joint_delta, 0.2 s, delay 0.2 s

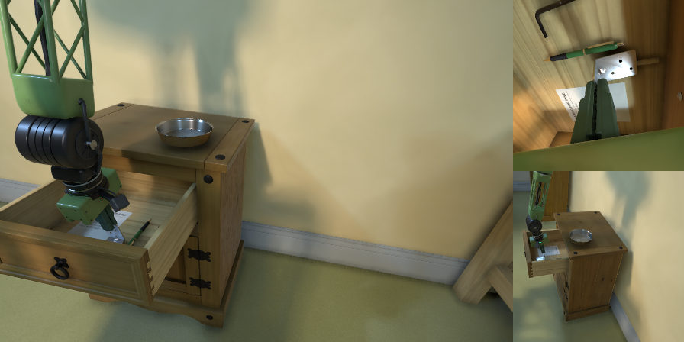R joints -3 56 135 1 -24 92, 663 26 526, 21 0 -98, -98 0 -21, 1. Torso joints 496. Base. Camera 278 -343 944, 87 10 -48, 16 -98 8

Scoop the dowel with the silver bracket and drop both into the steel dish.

R484501508510504505499 B500500500
